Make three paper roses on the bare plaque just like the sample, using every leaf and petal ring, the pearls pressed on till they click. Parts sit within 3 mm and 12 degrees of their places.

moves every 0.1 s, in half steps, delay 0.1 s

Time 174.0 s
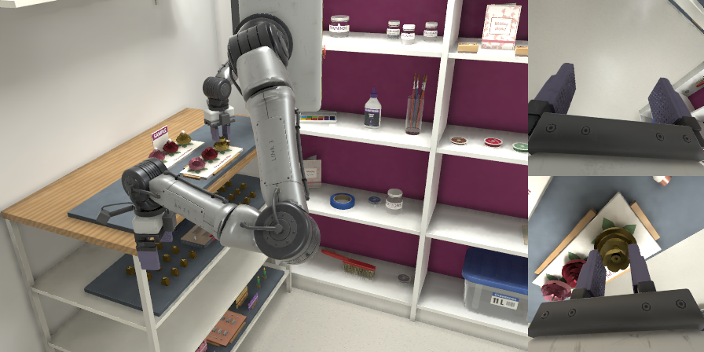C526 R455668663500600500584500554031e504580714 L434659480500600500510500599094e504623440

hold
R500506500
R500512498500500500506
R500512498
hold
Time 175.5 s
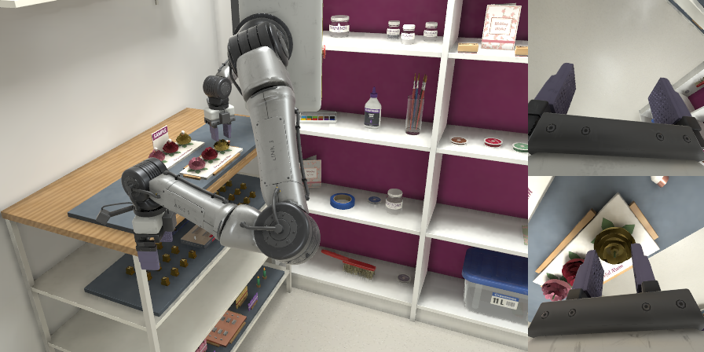C526 R457666666500600500584500554037e506575715 L434659480500600500510500599094e504623440

R548494581500498500500
R555498592
R557500594500498500500
R557500594500498500500
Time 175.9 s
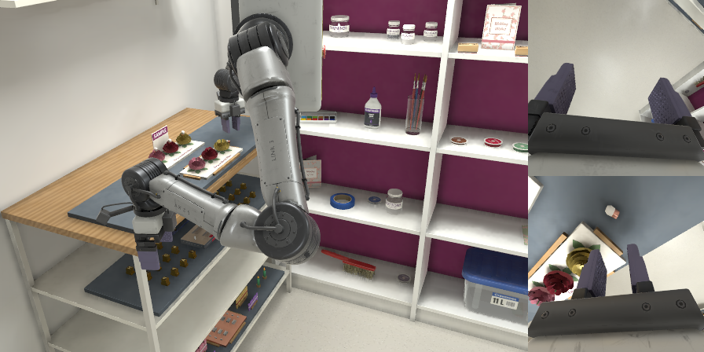C526 R467665682500600500583500555029e512558717 L434659480500600500510500599094e504623440

R555500594
R557502594502498500500
R557504594
R557506594500498500500
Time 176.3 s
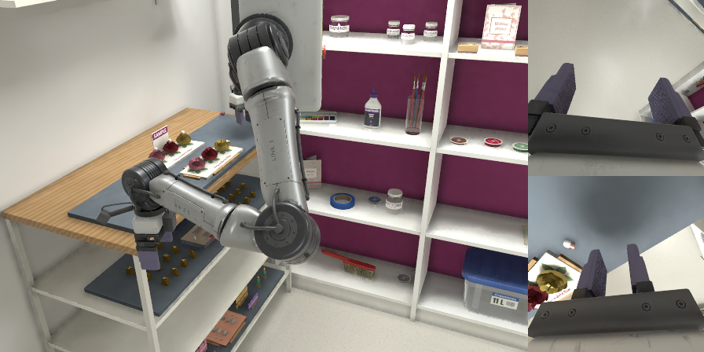C526 R478665701500600500583500556029e514546716 L434659480500600500510500599094e504623440

R555512594500498500500
R552522587500498500500
R545534577500498500500
R531540551
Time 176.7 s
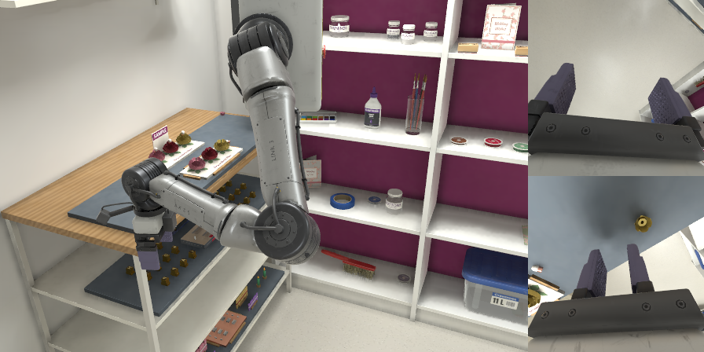C526 R489669720499600500582501557029e513545716 L434659480500600500510500599094e504623440

R517540528
R507526511
R502512502
hold
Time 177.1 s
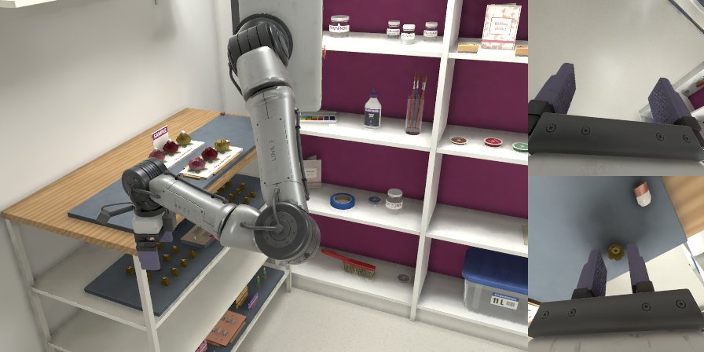C526 R493675726499600500582501558029e513550716 L434659480500600500510500599094e504623440

hold
hold
hold
R500506498
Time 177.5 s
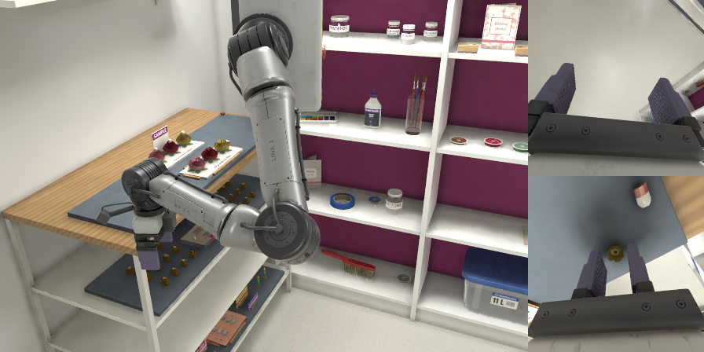C526 R493675725499600500582501558029e513550716 L434659480500600500510500599094e504623440

R498512498500498500500
R498518498
R500518498
R502512500
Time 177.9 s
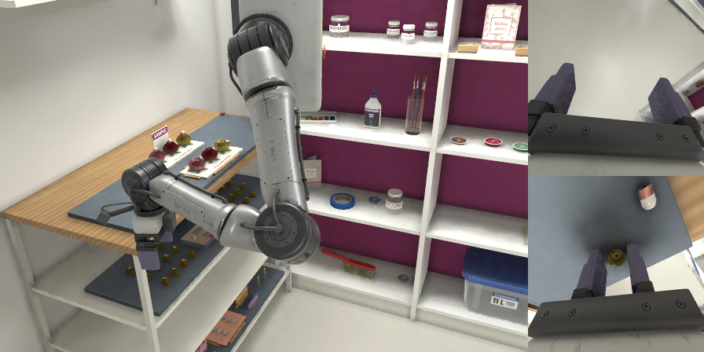C526 R493678725499600500581501559029e513553717 L434659480500600500510500599094e504623440

hold
hold
R500500500500500500497
hold
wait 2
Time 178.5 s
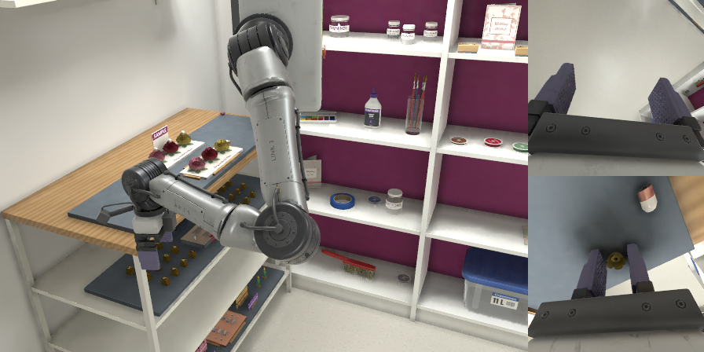C526 R493679725499600500581501558029e513554717 L434659480500600500510500599094e504623440

hold
R500500500500500500497
hold
R500500500500500500497
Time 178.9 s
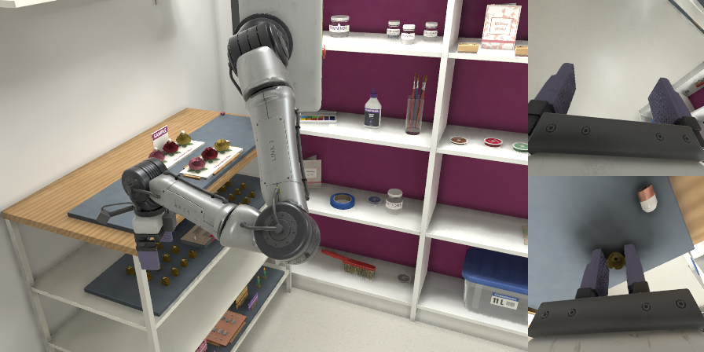C526 R493679725499600500581501558023e513554717 L434659480500600500510500599094e504623440

hold
hold
R500500500500500500496
R500500500500500500509
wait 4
R500500500500500500509
R500500500500500500509
R500500500500500500509
R500500500500500500509
R500498500
R500486500500500500509
R498472500
